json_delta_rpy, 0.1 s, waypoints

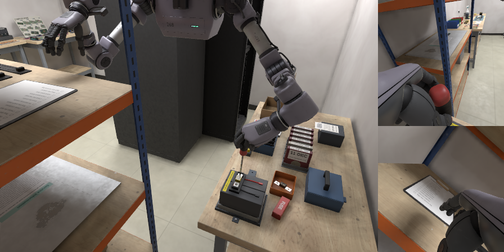R 537 -224 543, 26 -1 -97, 96 5 26, 96, tips 15 -12 123, 26 105 124, 5 106 125, -16 106 122, -40 102 103. L 442 393 276, -36 -28 -89, -63 78 1, 24, tips 14 -27 124, 22 -67 125, 5 -66 125, -12 -43 56, -28 -41 51. Base. Camera 1144 476 755, -79 -33 -52, -39 92 0

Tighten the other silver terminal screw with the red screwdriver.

{"right": {"position": {"x": -0.7, "y": 0.8, "z": -0.6}, "rotation": {"roll": 0.2, "pitch": 0.4, "yaw": -0.1}}, "left": {"position": {"x": -1.9, "y": 1.7, "z": 5.0}, "rotation": {"roll": -0.3, "pitch": -0.1, "yaw": 13.4}, "grip": 0.10, "thumb": {"thumb_x": 4.9, "thumb_y": -35.8, "thumb_z": -14.9}, "index": {"index_x": -1.0, "index_y": 19.4, "index_z": -7.1}, "middle": {"middle_x": 0.0, "middle_y": 17.0, "middle_z": -7.9}, "ring": {"ring_x": 0.2, "ring_y": -0.1, "ring_z": 0.0}, "little": {"little_x": 0.2, "little_y": -0.1, "little_z": 0.0}}, "base": {"forward": 0.3, "left": -0.7, "turn_left": 0.0}}
